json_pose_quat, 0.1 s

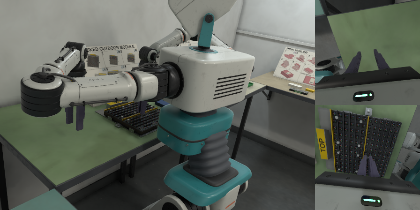R 340 14 58, 0 0 -100, -99 -14 0, 8. L 300 360 90, 0 0 -100, 99 14 0, 50. Base. Camera -501 755 551, 66 -65 -38, -66 -74 13
{"right": {"position": [0.340, 0.014, 0.058], "rotation": [0.000, -0.755, 0.655, -0.001], "gripper": 0.008}, "left": {"position": [0.300, 0.360, 0.090], "rotation": [0.001, 0.655, 0.755, 0.001], "gripper": 0.050}, "base": [0.000, 0.000, 0.000]}

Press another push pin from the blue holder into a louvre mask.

{"right": {"position": [0.340, 0.014, 0.053], "rotation": [0.001, -0.755, 0.655, -0.002], "gripper": 0.000}, "left": {"position": [0.300, 0.360, 0.091], "rotation": [0.001, 0.656, 0.755, 0.000]}}
